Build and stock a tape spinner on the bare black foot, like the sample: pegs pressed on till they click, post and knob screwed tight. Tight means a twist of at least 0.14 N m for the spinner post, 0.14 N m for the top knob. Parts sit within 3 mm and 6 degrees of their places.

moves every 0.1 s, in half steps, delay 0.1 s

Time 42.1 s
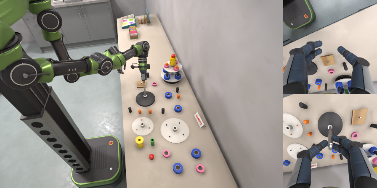C547 R493704479500600500502500600007t500487644i512512646m488510645e438631432 L447726536500600500536500593040t500529645i512472646m488472646e366678475

R498498498500374500500
R498498498500362500500t500503499
R500498498500360498500
R500498498500358498500
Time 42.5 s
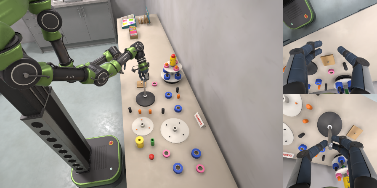C547 R493704479499600501440499580008t500487644i512512646m488510645e429646425 L447726536500600500536500593040t500529645i512472646m488472646e366678475

R498498498500360498500t500503499
R498498498500360498500
R498498498500360498500
R498498498502366498500t500498501i500502501m500501502
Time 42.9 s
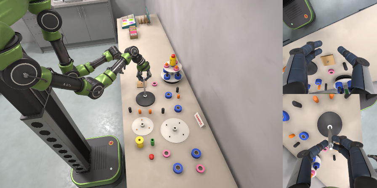C547 R493704480499600500400499505007t500488644i512513646m488510645e422659414 L447726536500600500536500593040t500529645i512472646m488472646e366678475

R500498498502402498500t500501500i500498500m500500501
R500498498502452498500t500506498i500494498m500496499
R500498498500526498500t500511496i500490497m500492497
R498500496500588500500t500505498i500494498m500495498
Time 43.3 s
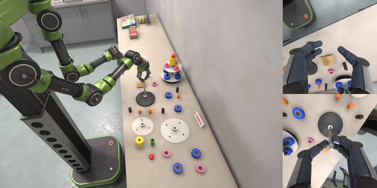C547 R493704480500600500417500445005t500489644i512513646m488510646e421663407 L447726536500600500536500593040t500529645i512472646m488472646e366678475

R498500496500626500500t500505498
R498498496500638498500t500506498i500495498m500496498
R498498496500640498500t500508497i500494498m500495498
R496498496498642498500t500509497i500493498
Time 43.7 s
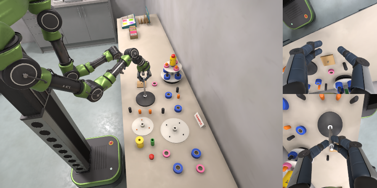C547 R493705479499600500400499505002t500490644i512511645m488508645e422659413 L447726536500600500536500593040t500529645i512472646m488472646e366678476

R496498496498642500500t500509496
R496498498498642500500m500495498
R494498500498642500500i500493497
R494498500498634500500t500507497i500495498m500497499
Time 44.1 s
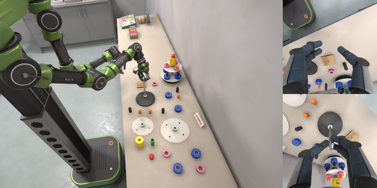C547 R493705479500600501439499579001t500490644i512510646m488507645e429647424 L447726536500600500536500593040t500529645i512472646m488472646e366678475

R496496498498598500500t500503499i500499500m500499500
Rt500501500i500502501m500502501
R498498500500476500500t500499500i500503500m500503500
R500498500500414502500
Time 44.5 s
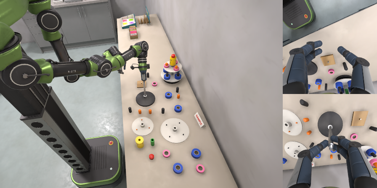C547 R493705479501600500498500600003t500489644i512510646m488507645e437633431 L447726536500600500536500593040t500529645i512472646m488472646e366678475

R498500500500374502500
R498498498500362500500
R496498496500358498500t500502499
R498496496500358498500t500502499
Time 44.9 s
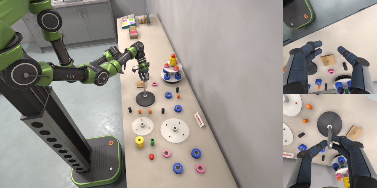C547 R493705479499600501440499580008t500486645i512513646m488509645e429646425 L447726536500600500535500593040t500529645i512472646m488472646e366678475

R498498498500360498500t500502499
R500498498500360498500t500502499
R498498498500360498500t500502499
R498498498502368498500t500497501i500502501m500501502
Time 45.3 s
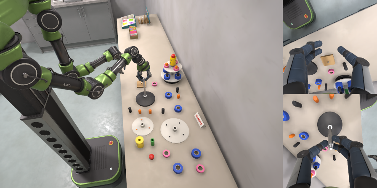C547 R493705480499600500400499505007t500487644i512513646m488509645e422659414 L447726536500600500536500593040t500529645i512472646m488472646e366678475

R500498500502404498500t500501500i500498500m500500501
R500498498502452498500t500506498i500495498m500496499
R500498498500524500500t500511496i500491497m500492497
R498500496500586500500
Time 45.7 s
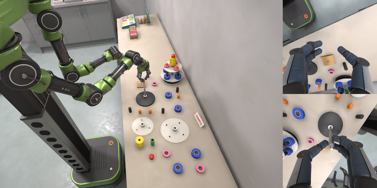C547 R493704480500600500417500445006t500489644i512513646m488510646e420663407 L447726536500600500536500593040t500529645i512472646m488472646e366678476

R498498496500626500500i500492497m500493497
R498498494500638498500t500508497
R498498494500642498500
R496498496498642498500m500496499
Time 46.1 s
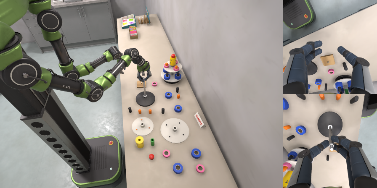C547 R493705479499600501400499505001t500490643i512511645m488507645e422659413 L447726536500600500536500593040t500529645i512472646m488472646e366678476

R496498496498642500500
R494498498498642500500
R494498498498640500500
R494498500498634500500t500506497i500494498m500498499
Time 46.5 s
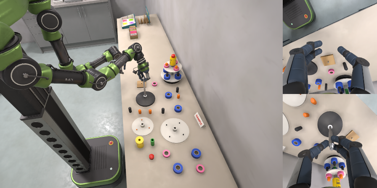C547 R493705479500600501440499580001t500490643i512511645m488506645e429647424 L447726536500600500536500593040t500529645i512472646m488472646e366678475

R494496498498598500500t500503499i500498500m500499500
R496496498498550502500t500500499i500502500m500501500
R498498500500476502500t500499500i500503500m500503500
R500498502500414502500i500502500m500502500
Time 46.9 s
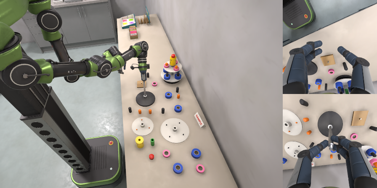C547 R493705478501600500498500600003t500488644i512511646m488506645e437633431 L447726536500600500536500593040t500529645i512472646m488472646e366678475

R496498500500376500500
R496498496500362500500t500502499
R496498496500358500500t500503499
R498498498500358498500
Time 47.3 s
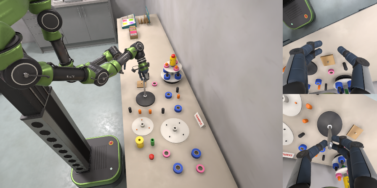C547 R493705479500600501440499580007t500486644i512513645m488508645e429646425 L447726536500600500535500593040t500529645i512472646m488472646e366678475

R500498500500360498500
R500498498500360498500t500503499
R498498498500360498500
R498498498502368498500t500498501i500501500m500503501
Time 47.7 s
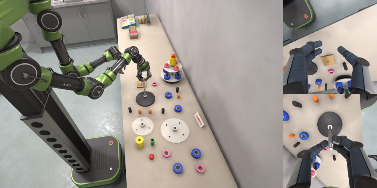C547 R493705480499600500400499505006t500488644i512513646m488508645e422659414 L447726536500600500536500593040t500529645i512472646m488472646e366678475

R498498498502402498500t500501500i500497499m500499500
R500498498502452498500t500506498i500493498m500495498
R500498496500524500500t500509496i500491497m500493497
R500500496500586500500t500506498i500494498m500495498
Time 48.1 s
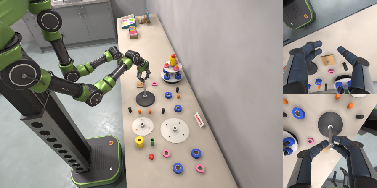C547 R493705480500600500417500445004t500489644i512513646m488508645e420663407 L447726536500600500535500593040t500529645i512472646m488472646e366678476

R498500496500626500500t500504499i500496499m500496499
R498498494500638498500
R498498494500642498500t500505498i500495498
R496498496498642498500t500507497i500494498m500496499
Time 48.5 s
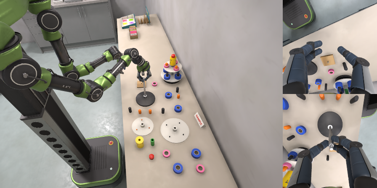C547 R493705479499600500400499505002t500489644i512511645m488506645e421659413 L447726536500600500536500593040t500529645i512472646m488472646e366678476

R496498496498642500500t500508496i500493497m500495498
R496498496498640500500i500493498
R494498498498640500500t500508497
R494498498498634500500t500506498i500495498m500498499
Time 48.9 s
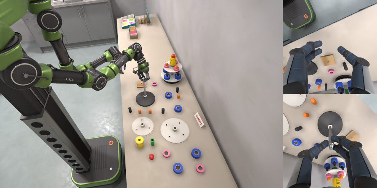C547 R493705479500600501439499580000t500490643i512511645m488504644e429647424 L447726536500600500536500593040t500529645i512472646m488472646e366678475

R494496498498598502500t500502499i500498499m500501500
R496496498500558502500t500500499i500501500m500502501
R496498498500524502500t500499500i500502500m500503501
hold
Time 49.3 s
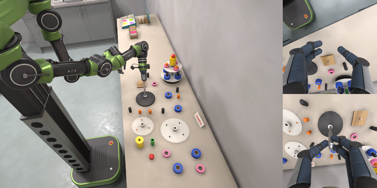C547 R493705479501600500499500600002t500488644i512511645m488504644e438632431 L447726536500600500536500593040t500529645i512472646m488472646e366678475

Rm500502500
hold
hold
Rt500502499
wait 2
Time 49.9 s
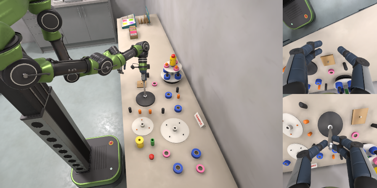C547 R493705479500600500503500600005t500487644i512513645m488506644e438630432 L447726536500600500536500593040t500529645i512472646m488472646e366678475

R494496498
Rt500502499
hold
R496498498i500499500
hold
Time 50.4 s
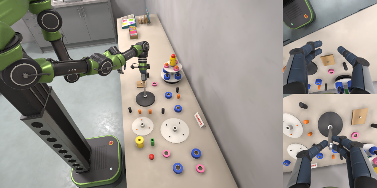C547 R493705479500600500503500600005t500487643i512513645m488506644e438631432 L447726536500600500536500593040t500529645i512472646m488472646e366678475

hold
R498498498502452500500t500503499
R498498500502404500500
R496498498500370500500
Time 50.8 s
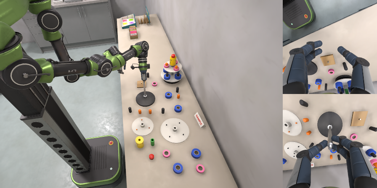C547 R493705479500600500488500599005t500487644i512512645m488506644e437632431 L447726536500600500536500593040t500529645i512472646m488472646e366678475

R498498498500360498500
R500498498500358498500
R500498498500358498500t500504498
R498498498500358498500
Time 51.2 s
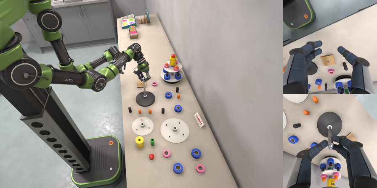C547 R493705479499600501418499557005t500487643i512512645m488506644e427650422 L447726536500600500536500593040t500529645i512472646m488472646e366678475

R498498498500358496500i500499500
R498498500502358496500
R498498500502366498500t500498502i500501501m500503502
R498498498502402498500t500501500i500497499m500500501
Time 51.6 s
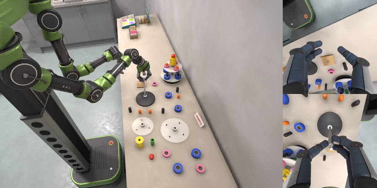C547 R493705480499600499404499473004t500488643i512513646m488506644e421661411 L447726536500600500535500593040t500529645i512472646m488472646e366678475

Rt500506498i500493497m500496498
R500498496502524498500t500509497i500491497m500492497
R500498496502586500500t500508497
R498498496500626500500
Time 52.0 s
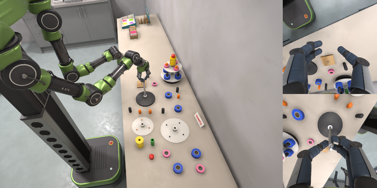C547 R493705480500600500411499455002t500489643i512510645m488506645e420663408 L447726536500600500535500593040t500529645i512472646m488472646e366678475

R498498496500638498500t500504499i500497499m500498499
R498498494498640498500t500505498i500496499
R496498494498640498500t500507497i500494498m500498499
R496498496498640500500t500508497m500497499
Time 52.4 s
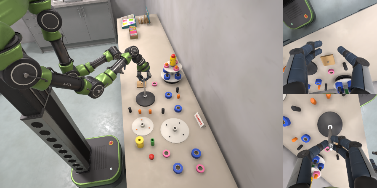C547 R493705479499600501407499537001t500489643i512510645m488504644e423657416 L447726536500600500536500593040t500529645i512472646m488472646e366678475

R496498496498640500500t500506497i500495498m500498499
R494498498500640500500t500508497i500494498m500498499
R494498498498634500500t500506497i500495498
R494496496498598500500t500502500i500499500m500499500
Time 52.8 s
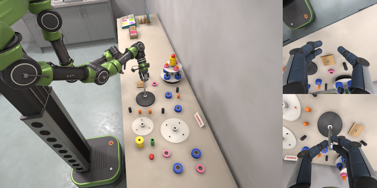C547 R493705479500600501468499595001t500489643i512510645m488504644e431643427 L447726536500600500536500593040t500529645i512472646m488472646e366678475

Rt500499500i500501500m500501500
R496498500500476500500t500499500i500502500m500502500
R498498500502414500500
R498498498502374500500
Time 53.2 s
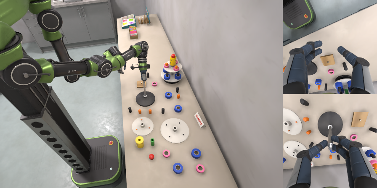C547 R493705479500600500487500599005t500486644i512511646m488504644e437633431 L447726536500600500535500593040t500529645i512472646m488472646e366678475

R498498496500362500500
R498498498500358500500
R500498498500358498500
R500498500500358498500
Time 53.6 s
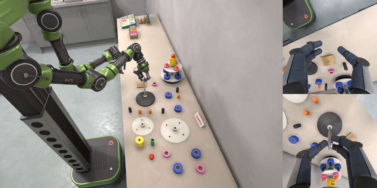C547 R493705479499600500418499557006t500486644i512512646m488505644e427650422 L446726536500600500536500593040t500529645i512472646m488472646e366678475

R500498498500358498500t500502499
R498498498502358498500
R500498498502364498500t500497501i500498501m500505502
R500496500504400496500t500500501i500499500m500502501
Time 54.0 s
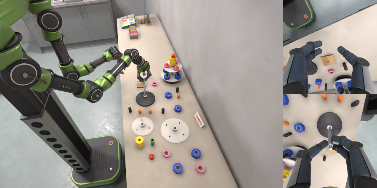C547 R493705479499600499404498474005t500487644i512512646m488505644e421661411 L447726536500600500536500593040t500529645i512472646m488472646e366678475

R502496498504450496500t500505498i500496498m500498499
R500498498502524498500t500510496i500492496m500493497
R500500496500586500500i500493497m500493497
R498498496500624500500t500504499i500497499m500496499
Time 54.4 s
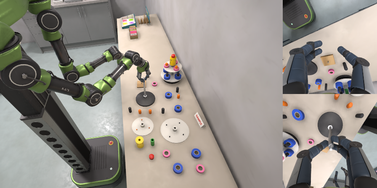C547 R493705479500600500410500455002t500489643i512510645m488506645e420663407 L447726536500600500536500593040t500529645i512472646m488472646e366678476

R498498496500638498500
R498498496500640498500i500497499
R498498496500640498500t500506498i500496499m500496499
R496498496500640498500t500507497i500495498m500495498
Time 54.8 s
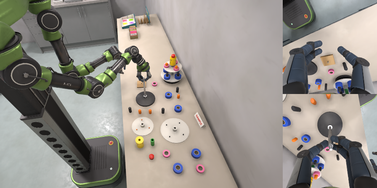C547 R493705479499600500407499537002t500488643i512510645m488506645e422657416 L447726536500600500536500593040t500529645i512472646m488472646e366678476

R496498496498640500500m500494497
R496498498498640500500t500508497i500494498m500494497
R494496498498634500500t500506498i500496499m500495499
R494496496500598500500t500502499i500499500m500499500
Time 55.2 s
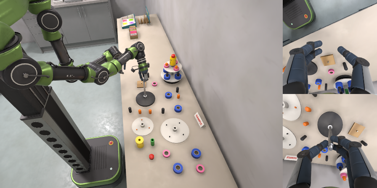C547 R493705479500600500468500595001t500489643i512509645m488505644e431643427 L447726536500600500536500593040t500529645i512472646m488472646e366678475

Rt500499500i500501500m500502501
R498498498502476502500i500501500m500502500
R498498500502414502500
R498498500500374500500
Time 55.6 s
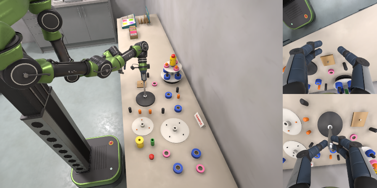C547 R493705479500600500487500599005t500486644i512511645m488506645e437634431 L447726536500600500535500593040t500529645i512472646m488472646e366678475

R498498498500362498500
R500498498500358498500
R500498498500358498500t500502499
R500498498500360498500
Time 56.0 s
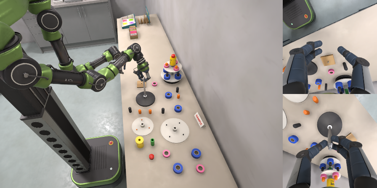C547 R493705479499600500417499556006t500486644i512511645m488507645e426651422 L446726536500600500536500593040t500529645i512472646m488472646e366678475

R500498498500360498500t500502499
R498498498500360498500i500499499
R498498498502368498500t500498501i500501500m500502501
R500498498502402498500t500502500i500497499m500498500
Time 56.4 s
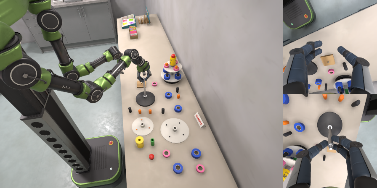C547 R493705480499600499404499473005t500487643i512512645m488507645e421661411 L447726536500600500536500593040t500529645i512472646m488472646e366678475

R500498498502452498500t500507498i500493498m500494498
R500498498500526500500t500509496i500492497m500493497
R498500496500586500500t500508497i500491497m500493497
R498500494500624500500t500503499i500494499m500497499
